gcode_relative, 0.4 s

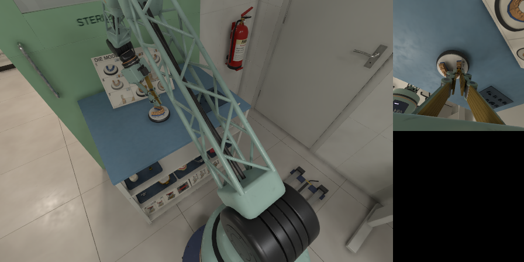R 821 -110 80, -36 -22 -91, 52 -85 0, 9. Base. Camera 42 165 761, 52 -37 -77, -58 -81 0

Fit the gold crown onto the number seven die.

G91 G1 X0.2 Y0.2 Z-1.2 A0.0 B0.0 C0.0 S0.1
